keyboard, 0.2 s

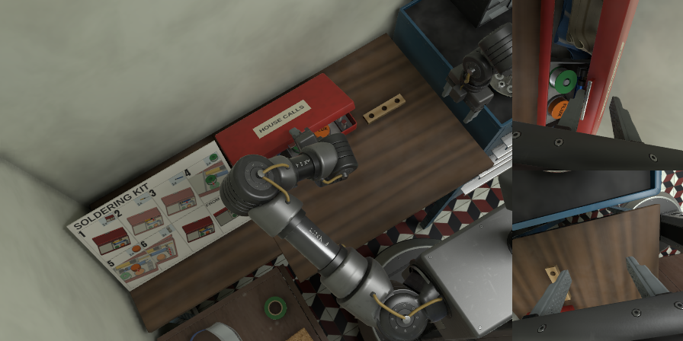R 369 1275 604, -6 100 -3, 50 0 -87, 80. L -55 1288 538, -38 65 66, -33 -76 56, 37. Base. Camera 1428, -12 94 33, 99 13 0

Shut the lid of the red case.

L> d5 f27 s9 x1
